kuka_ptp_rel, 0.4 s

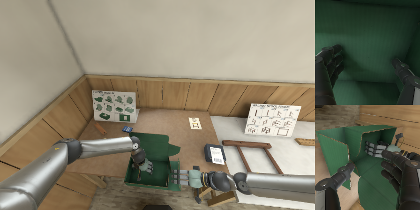R joints 46 66 -111 118 2 -2 18, 320 -115 931, 23 74 -63, -13 66 74, 54, tips 0 -36 145, 23 36 147, 0 35 147, -23 36 147. L joints 52 25 -99 84 -59 -31 47, 400 103 799, 0 -1 -100, 10 99 -1, 100, tips 0 60 145, 23 -58 147, 0 -58 147, -23 -57 147. Torso joints 929. Base. Head 0 43. Camera 134 -1 1662, 73 0 -68, 0 -100 0

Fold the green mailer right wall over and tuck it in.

R: PTP_REL {A1 -0.31, A2 2.60, A3 -0.03, A4 -1.13, A5 -0.59, A6 2.50, A7 -1.14}
R: GRIP(54.8)
R: SET_thumb({thumb_x 0.0, thumb_y -1.2, thumb_z -0.5})
L: GRIP(85.1)
